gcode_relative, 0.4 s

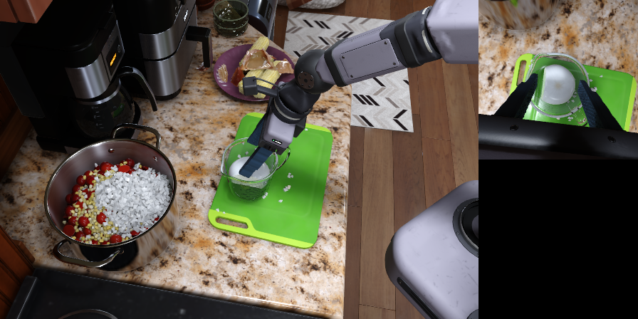R 459 227 131, 28 25 -93, 68 -73 1, 72. Camera -17 589 910, 49 -35 -80, -57 -82 0

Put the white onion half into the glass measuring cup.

G91 G1 X-9.9 Y-8.9 Z70.2 A4.1 B-4.6 C-0.1 S108.3
